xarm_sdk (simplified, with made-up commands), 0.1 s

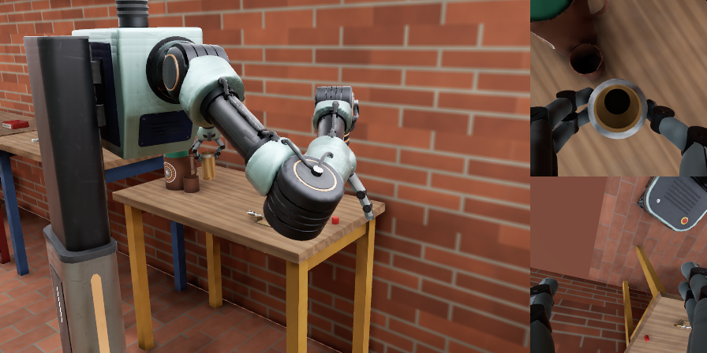R 351 -304 254, 11 8 -99, -56 83 0, 126, tips 0 -75 146, 12 74 147, -12 74 147. L 534 611 163, 15 38 -91, 93 -36 1, 47, tips 0 32 145, 12 -32 146, -12 -32 146. Base. Camera -331 -1027 623, 55 79 -28, 82 -57 -1
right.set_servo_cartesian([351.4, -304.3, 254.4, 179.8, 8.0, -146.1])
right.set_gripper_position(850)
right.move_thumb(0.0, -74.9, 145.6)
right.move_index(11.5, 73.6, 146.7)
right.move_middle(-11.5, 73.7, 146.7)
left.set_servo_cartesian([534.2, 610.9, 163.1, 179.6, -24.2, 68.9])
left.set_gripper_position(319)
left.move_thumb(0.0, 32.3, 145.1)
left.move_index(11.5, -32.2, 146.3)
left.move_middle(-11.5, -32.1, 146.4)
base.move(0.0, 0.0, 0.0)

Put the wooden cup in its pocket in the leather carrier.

right.set_servo_cartesian([351.5, -304.7, 254.2, 179.8, 8.0, -146.1])
left.set_servo_cartesian([517.7, 631.6, 167.9, 180.1, -24.5, 73.7])
left.set_gripper_position(218)
left.move_thumb(0.0, 19.5, 142.2)
left.move_index(11.5, -20.9, 144.4)
left.move_middle(-11.5, -21.6, 144.5)
base.move(-0.1, 0.1, 0.0)
